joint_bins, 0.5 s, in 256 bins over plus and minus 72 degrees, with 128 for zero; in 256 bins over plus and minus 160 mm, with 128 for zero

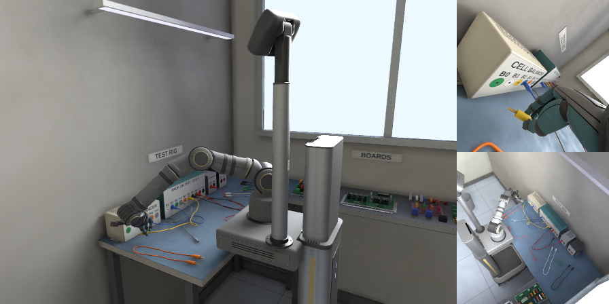R joints -36 63 16 68 -61 88 139, 487 228 49, 12 -26 -96, 36 -89 29, 6, tips 9 28 105, 17 46 106, 3 47 105. Torso joints 577. Base. Camera -379 997 625, 51 -83 -22, -86 -51 -2

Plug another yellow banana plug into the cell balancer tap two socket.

145 118 132 137 146 114 148 0 128 128 128 128 128 128 128 128 128 128 128 128 128
